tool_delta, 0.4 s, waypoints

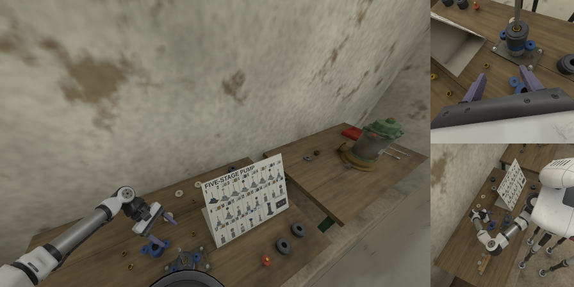R -190 633 234, 66 71 -26, -36 0 -93, 72. Base. Camera 734, 0 61 79, 100 0 0

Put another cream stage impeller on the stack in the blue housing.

R412417476488500511462 B500500500
